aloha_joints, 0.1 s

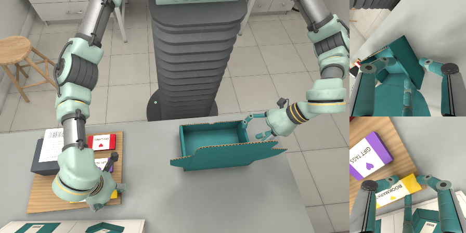R joints 58 28 -47 50 88 -110 16, 614 -338 26, 0 0 -100, 86 51 0, 47, tips 0 -31 147, 26 15 146, -28 17 147. L joints 45 41 -48 99 109 -98 -17, 485 160 77, 0 -48 -88, 0 88 -48, 58, tips 0 37 146, 32 -19 147, -32 -19 147. Torso joints 434. Base. Camera 708 -139 697, -46 5 -89, 10 100 1
[0.777, 0.712, -0.839, 1.721, 1.906, -1.714, -0.300, 0.41, 0.000, 0.037, 0.146, 0.032, -0.019, 0.147, -0.032, -0.019, 0.147, 1.015, 0.488, -0.816, 0.875, 1.530, -1.921, 0.283, 0.33, 0.000, -0.031, 0.147, 0.026, 0.015, 0.146, -0.028, 0.017, 0.147, 0.434, 0.000, 0.000, 0.000]

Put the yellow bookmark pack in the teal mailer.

[0.774, 0.708, -0.845, 1.719, 1.889, -1.716, -0.296, 0.40, 0.000, 0.037, 0.146, 0.030, -0.016, 0.147, -0.034, -0.016, 0.147, 1.023, 0.496, -0.814, 0.892, 1.549, -1.947, 0.302, 0.22, 0.000, -0.017, 0.142, 0.013, 0.008, 0.141, -0.011, 0.005, 0.140, 0.434, 0.000, 0.000, 0.000]
